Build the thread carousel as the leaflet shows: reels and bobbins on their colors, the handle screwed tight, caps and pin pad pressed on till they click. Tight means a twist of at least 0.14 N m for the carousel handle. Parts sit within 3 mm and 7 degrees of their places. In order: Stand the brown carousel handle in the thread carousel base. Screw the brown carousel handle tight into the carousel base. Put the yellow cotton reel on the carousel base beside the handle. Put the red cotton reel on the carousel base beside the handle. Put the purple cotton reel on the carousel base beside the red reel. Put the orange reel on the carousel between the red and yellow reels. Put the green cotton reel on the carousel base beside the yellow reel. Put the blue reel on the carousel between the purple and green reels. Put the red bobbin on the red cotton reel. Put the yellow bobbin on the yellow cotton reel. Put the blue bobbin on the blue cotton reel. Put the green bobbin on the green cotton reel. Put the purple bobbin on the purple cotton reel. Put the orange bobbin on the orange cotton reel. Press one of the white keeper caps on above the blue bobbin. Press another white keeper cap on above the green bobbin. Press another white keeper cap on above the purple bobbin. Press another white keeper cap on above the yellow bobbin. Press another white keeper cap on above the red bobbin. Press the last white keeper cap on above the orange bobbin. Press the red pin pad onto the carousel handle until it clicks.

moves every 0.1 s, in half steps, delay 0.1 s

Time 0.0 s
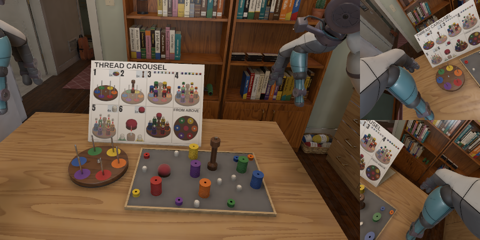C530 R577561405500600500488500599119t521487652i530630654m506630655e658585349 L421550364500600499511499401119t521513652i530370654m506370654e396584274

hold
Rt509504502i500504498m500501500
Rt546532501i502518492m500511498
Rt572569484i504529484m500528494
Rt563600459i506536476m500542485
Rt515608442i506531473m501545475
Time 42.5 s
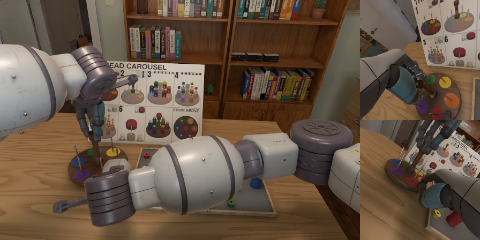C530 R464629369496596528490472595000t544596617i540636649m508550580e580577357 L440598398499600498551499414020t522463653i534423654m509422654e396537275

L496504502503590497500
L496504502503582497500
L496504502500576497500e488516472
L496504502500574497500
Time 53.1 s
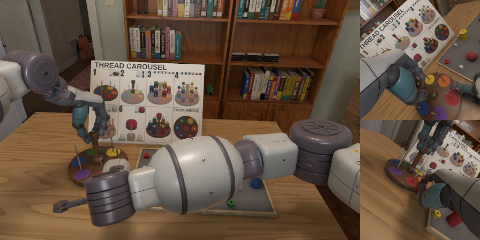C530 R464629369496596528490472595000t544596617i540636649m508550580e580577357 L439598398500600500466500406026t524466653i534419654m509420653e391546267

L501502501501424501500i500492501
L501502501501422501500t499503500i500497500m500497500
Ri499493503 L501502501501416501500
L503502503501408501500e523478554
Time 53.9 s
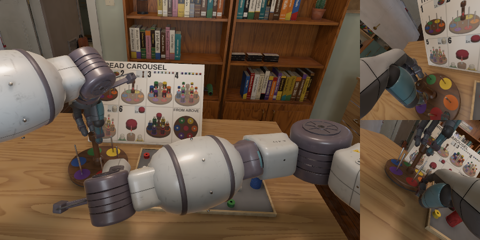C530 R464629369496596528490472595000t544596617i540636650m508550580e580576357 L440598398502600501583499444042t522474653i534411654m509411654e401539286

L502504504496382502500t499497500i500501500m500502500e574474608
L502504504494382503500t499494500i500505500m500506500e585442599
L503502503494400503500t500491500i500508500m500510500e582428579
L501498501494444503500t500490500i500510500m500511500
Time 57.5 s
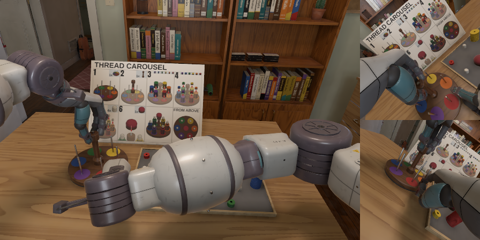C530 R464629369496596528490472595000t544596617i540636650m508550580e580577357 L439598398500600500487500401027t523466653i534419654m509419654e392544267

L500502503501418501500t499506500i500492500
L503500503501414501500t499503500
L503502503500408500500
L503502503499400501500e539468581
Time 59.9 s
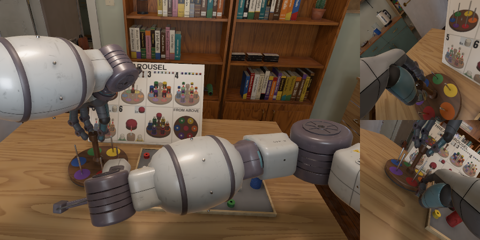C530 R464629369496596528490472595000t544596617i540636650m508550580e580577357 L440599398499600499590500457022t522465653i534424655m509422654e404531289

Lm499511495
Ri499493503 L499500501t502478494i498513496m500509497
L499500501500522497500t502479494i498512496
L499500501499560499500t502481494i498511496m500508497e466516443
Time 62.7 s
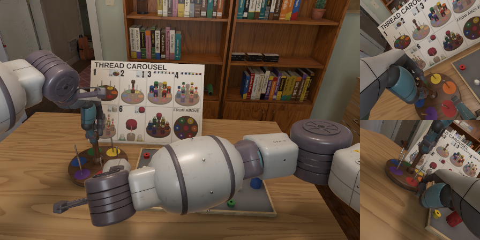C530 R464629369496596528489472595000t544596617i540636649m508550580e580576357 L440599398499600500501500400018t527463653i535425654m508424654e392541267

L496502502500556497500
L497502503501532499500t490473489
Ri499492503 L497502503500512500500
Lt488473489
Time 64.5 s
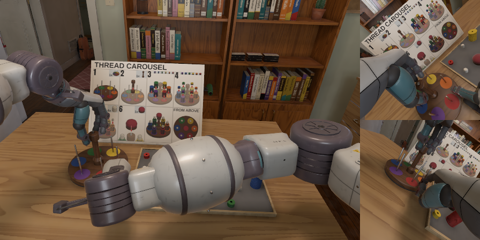C530 R464629369496596528490472595000t544596617i540636650m508550580e580576357 L439599398500600500471500404041t521473653i534411655m509411654e392543266

hold
Lt499499500
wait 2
R501496501
R504482501494498497500
R517470508494496497500
R534460513496492496500i499497501e544470514 L501498499
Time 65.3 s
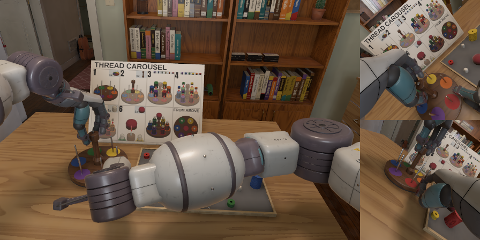C530 R465626369496596526488473596000t544596617i539629652m508550580e582575358 L439599398500600500471500404041t521473653i534411655m509411654e392543267

R559452522496486496500i500505498e577460520 L501482499
R577446529494482497500i501507497e604460521 L503468500t500502500i500498500m500498500
R593446535494478497500e626464517 L507460501t500503500
R600450536494476497500e636466510 L514464502500498500500m500498500
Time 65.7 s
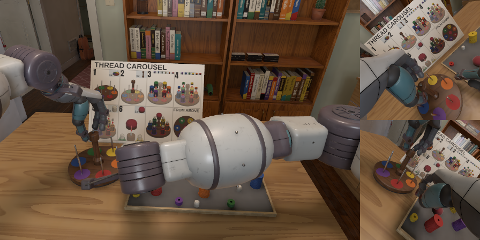C530 R479615374496597523476476594000t544596617i540635650m508550580e601567361 L440594398500600500471500404044t521474653i534410655m509410654e392541266

R603452539496476496500i500501500e640466503 L530470506500492500500
R606454539494476495500e641470493 L551480510500488500500e515474525
R606454539493474496500e641472484 L577492514499484501500e520468540
R606454539494474497500e638474476 L598498521500480500500e527466553
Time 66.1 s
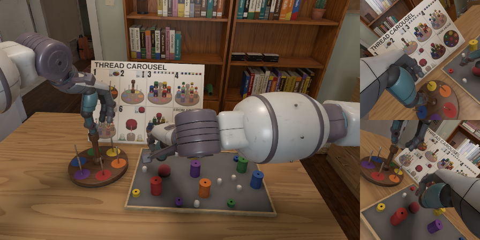C530 R500606381495598520459480589000t544596617i540636650m508550580e630561360 L449589400500600500479500402046t521475653i534409655m509409654e394537271

R607458540494476497500e633476469 L611510522500476500500e533470564
R607458540494476497500e627478460 L614514522500474500500e541470571
R607460540493474496500e622478455 L614518522500476500500e545470575
R606460539493474496500e613480452 L615522520500476500500e552472582
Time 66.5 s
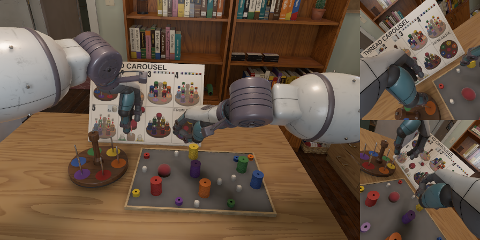C530 R519599388494599516445484582000t544596617i540636650m508550580e650557355 L469591404500600500494500400046t521475653i534409655m509409654e400532281

R607460540494474497500e603484449 L615526520500476500500e561478587
R607460540494476497500e595486449 L614528522500476500500e567480590
R607460540494476497500e583488449 L613532523500476500500e572484590
R606462542494474495500e573490451 L610534523501476501500e579486588
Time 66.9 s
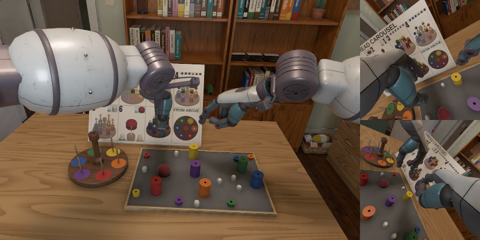C530 R543589397495599511429489570000t544596617i540636650m508550580e675553342 L496597409500600499513499401046t521475653i534409655m509409654e416526303

R606462542494474495500e564494455 L600538519501478501500e578492581
R606462539494476497500e554496460 L587540516500482500500e573498571
R606462539494476497500e545496463 L565542512500486500500
R606462539494476495500 L546542507500492500500
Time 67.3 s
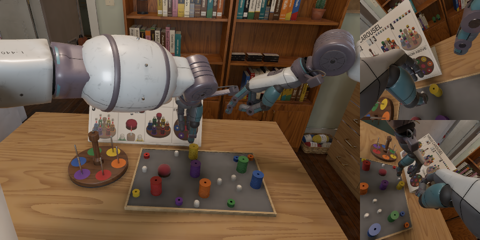C530 R565582404496600507417493556000t544596617i540636650m508550580e687552333 L514605412500600499527499404046t521475653i534409655m509409654e430526318

R603460539494474495500 L521536504
R602464538494476495500 L507530501501498499500
R597466536494476495500e510496490 L500518500
R592468534494478495500e505490494
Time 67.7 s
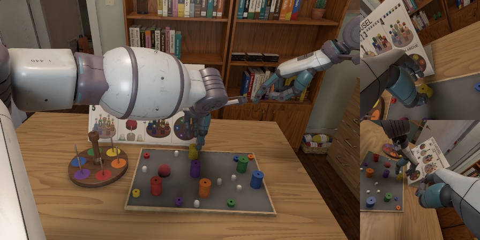C530 R584574411497600504409496542000t544596617i540636650m508550580e691552330 L517611413500600500529500404046t521475653i534409655m509409654e433528321

R577472529496482496500
R563480523496486496500
R543482518497490497500
R529490510497494497500
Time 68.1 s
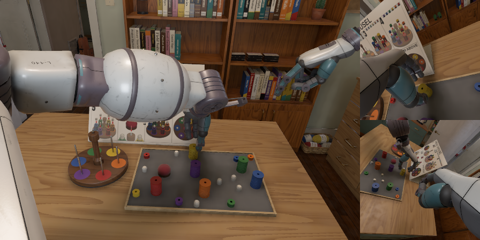C530 R600569417498600501405498530000t544596617i540636650m508550580e692551329 L517611413500600500529500404046t521475653i534409655m509409654e433529321

R514496505498496496500
hold
hold
hold
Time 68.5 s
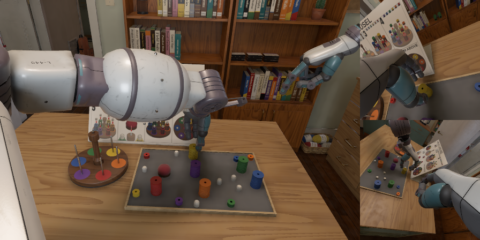C530 R602568417500600500404500528000t544596617i540636650m508550580e691551330 L517611413500600500529500404046t521475653i534409655m509409654e433529321

hold
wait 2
L501498499
hold
hold
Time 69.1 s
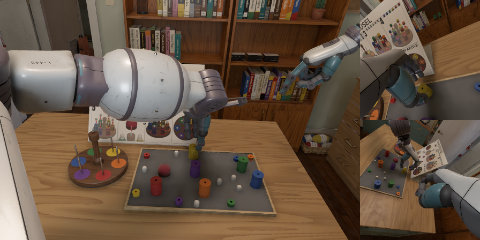C530 R602568417500600500404500528000t544596617i540636650m508550580e691551330 L517611413500600500529500404046t521475653i534409655m509409654e433529321

hold
L497508500
L496516499
L496524499
L496524499e499508501
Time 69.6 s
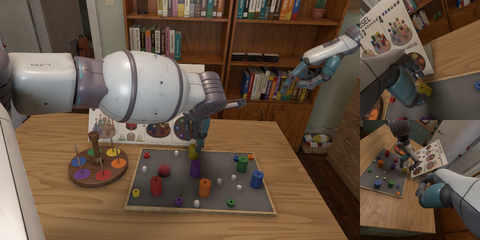C530 R602568417500600500404500528000t544596617i540636650m508550580e691551330 L516614412500600500529500404046t521475653i534409655m509409654e432530321

L499522499e504502504
L500516500t500497500i500502500m500501500e504502504
L500512500t500494500i500505500m500505500e499508501
L500510500t500491500i500509500m500508500e499508501
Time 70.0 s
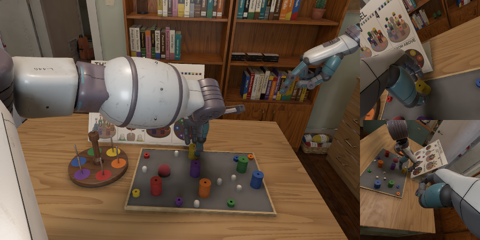C530 R602568417500600500404500528000t544596617i540636650m508550580e691550330 L516617412500600500529500404044t521474653i534410655m509409654e433531321

Lt500489500i500510500m500510500
R500498500 L500500500t500489500i500511500m500511500
Lt500490500i500511500m500511500
Lt500500499i499501500m500500499
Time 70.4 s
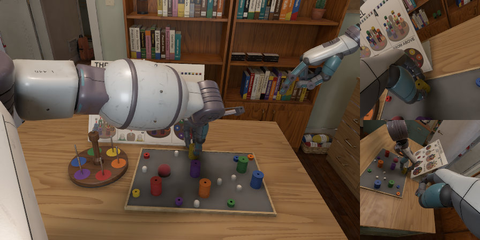C530 R602568417500600500404500528000t544596617i540636650m508550580e691550330 L516618412500600500529500404023t521465654i535422655m509420655e432532322

Lt501495498i499501499m500501498
Lt501489496i498502498m500502497
Lt501488497i499504498m500504498
Lt501488497i499506498m500506498
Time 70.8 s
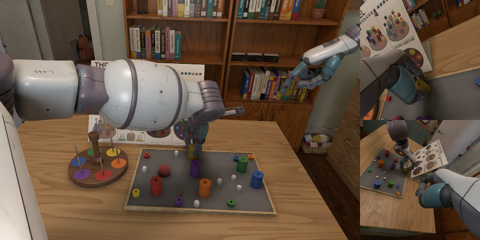C530 R602568417500600500404500528000t544596617i540636650m508550580e691550330 L516618412500600500529500404023t522463653i534420655m509419654e432532322

Li499507498
hold
hold
L499484501
L494468500
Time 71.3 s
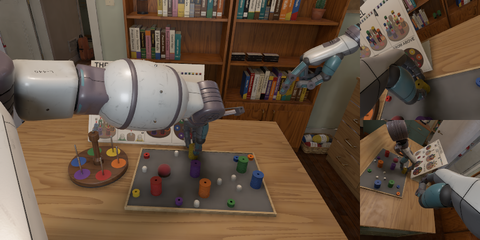C530 R602568417500600500404500528000t544596617i540636650m508550580e691550330 L516618412500600500529500404023t522463653i534421654m509420654e432532322

L479454499500494500500
L460450498500490500500e484472476
L435446499500484500500
L415446500499480501500
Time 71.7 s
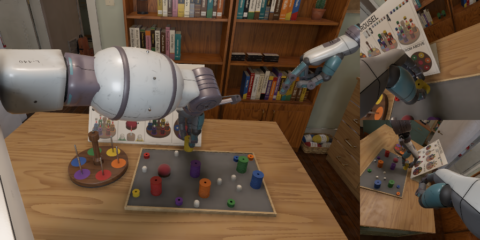C530 R602568417500600500404500528000t544596617i540636650m508550580e691551330 L509607412501600500535500406023t522463653i534421654m509420654e428527317

L400450499499476501500e459486456
L395454501500474500500e462486456
L392460501500474500500e465484456
L392462501499474501500e469488460
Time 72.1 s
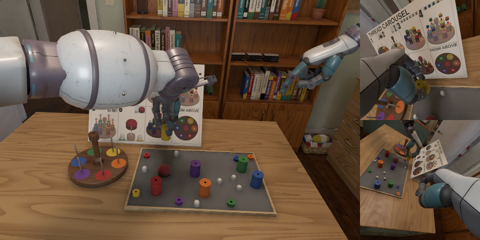C530 R602568417500600500404500528000t544596617i540636650m508550580e691551330 L487598412501600500551500414023t522463653i534421654m509420654e420524307

L392464501499474501500e469492460
L392468501499472501500e465516464
L394474499501474501500e467530471
L398482500500476503500e471524473
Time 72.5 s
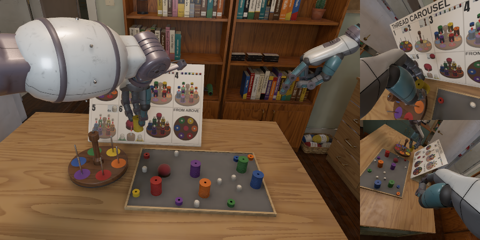C530 R602568417500600500404500528000t544596617i540636650m508550580e691551330 L465591412501600500566500425023t522463653i534421654m509420654e413526300

L415490500499480501500e481512479
L432500499499482501500e488506486
L453514500501488501500e491504489
L469522501501492501500e493508493
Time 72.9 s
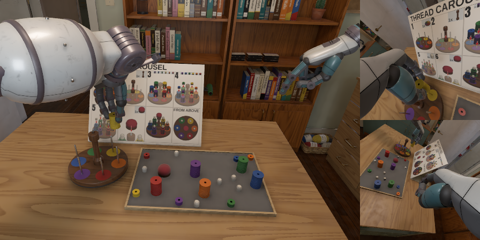C530 R602568417500600500404500528000t544596617i540636650m508550580e691551330 L450591412501600500575500434022t522463653i534421654m509420654e409528296

L486528500
L494526500
L500518500
hold
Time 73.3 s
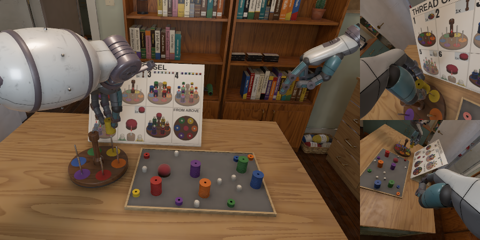C530 R602568417500600500404500528000t544596617i540636650m508550580e691551330 L448596412500600500576500435022t522463653i534421654m509420654e409531296

hold
L500500500
hold
L500502497
L498504496
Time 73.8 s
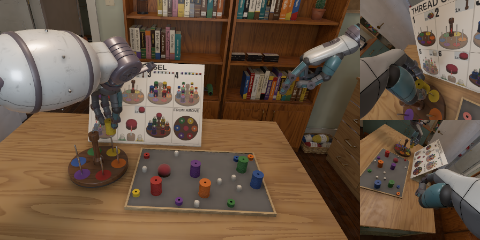C530 R602568417500600500404500528000t544596617i540636650m508550580e691551330 L448596412500600500576500435022t522463653i534421654m509420654e408531296

L498506496
L497508497
L499510499
L500512500t500489498m500505499
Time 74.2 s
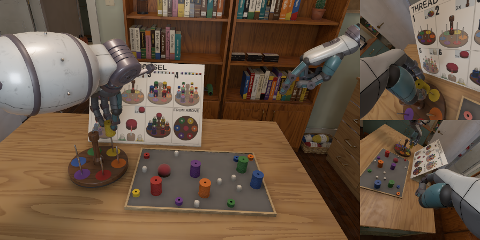C530 R602568417500600500404500528000t544596617i540636650m508550580e691551330 L448597411500600500576500435022t522463653i534421654m509420654e408531295

L503514500
L501512499
L500508500
hold
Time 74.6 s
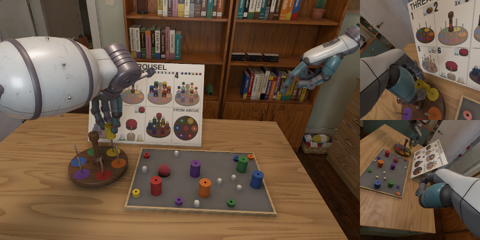C530 R602568417500600500404500528000t544596617i540636650m508550580e691551330 L448600411500600500576500435023t521463653i534421654m509420654e408532295

hold
hold
L500510500
L500524500
L500538500e500506503
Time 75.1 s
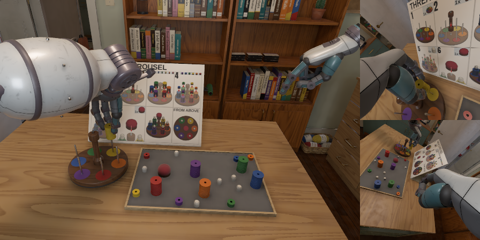C530 R602568417500600500404500528000t544596617i540636650m508550580e691551330 L448601411500600500576500435023t521463653i534421654m509420654e408534296

L500542500
L500544500
L500544500
L500536500
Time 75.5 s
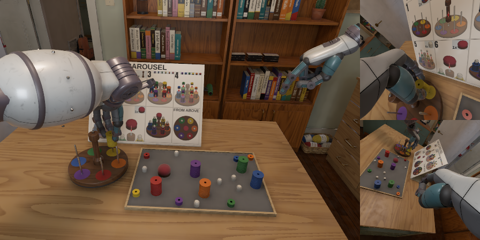C530 R602568417500600500404500528000t544596617i540636650m508550580e691550330 L448610411500600500576500435023t521464653i534421654m509420654e408536297

L500526500
L500518500
L500512500t501492498i500504499m500504499
Lt500497500i500501500m500502500
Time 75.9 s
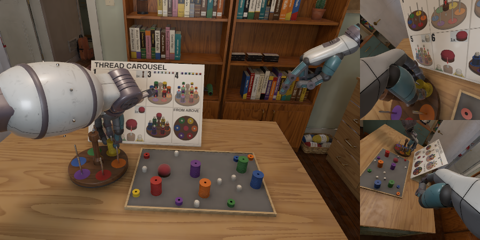C530 R602568417500600500404500528000t544596617i540636650m508550580e691550330 L448615411500600500576500435023t521464653i534421654m509420654e408538297

Lt500501500i500499500m500499500
hold
Lt500501500i500499500m500499500
L500500500i500499500m500499500
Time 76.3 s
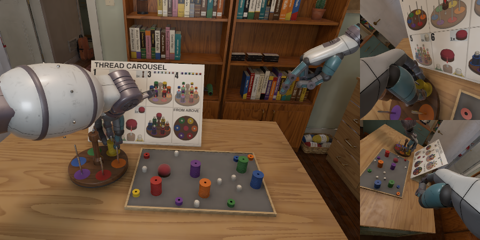C530 R602568417500600500404500528000t544596617i540636650m508550580e691550330 L448615411500600500576500435026t521465654i534420655m509418655e408538297

Lt500503500i500497500m500497500
Lt500507500i500493500m500493500
hold
Lm500496500
Lm500499500
